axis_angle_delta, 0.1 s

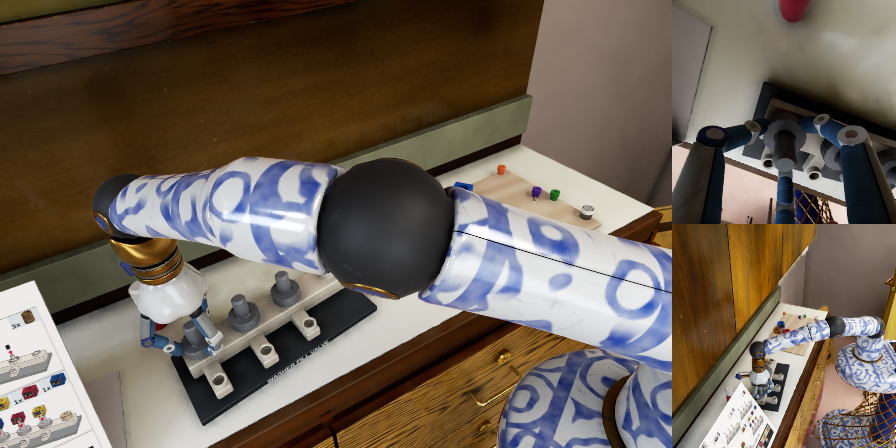R 637 218 60, 0 0 -100, -43 -90 0, 40, tips 0 -27 146, 25 14 146, -23 16 146. Base. Camera 198 358 562, 53 -58 -62, -78 -61 -9

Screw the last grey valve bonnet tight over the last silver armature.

position: -0.1 0.1 0.2; rotation: -0.04 -0.05 -1.00 4.6; gripper: 2.5; thumb: 0.0 2.5 -1.2; index: -3.2 -1.5 -1.8; middle: 2.8 -2.1 -1.8
base: 0.0 0.0 0.0
